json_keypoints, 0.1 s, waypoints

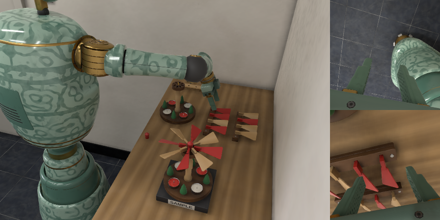R 519 -473 865, 10 -36 -93, 96 28 -1, 68. L 125 379 799, 0 0 -100, 33 -95 0, 44. Base. Camera -535 -897 1631, 67 45 -59, 55 -83 0
{"right": {"points": [507.4, -429.2, 976.3, 477.1, -485.0, 865.4, 561.8, -460.4, 864.9]}, "left": {"points": [124.4, 379.1, 919.4, 135.1, 349.3, 799.4, 114.4, 409.5, 799.5]}, "base": [0.0, 0.0, 0.000]}

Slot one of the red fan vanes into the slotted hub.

{"right": {"points": [507.8, -429.4, 969.8, 496.6, -479.6, 858.7, 542.9, -466.2, 858.5]}, "left": {"points": [124.1, 379.0, 920.3, 134.8, 349.1, 800.3, 114.6, 409.5, 800.3]}, "base": [0.0, -0.1, 0.001]}
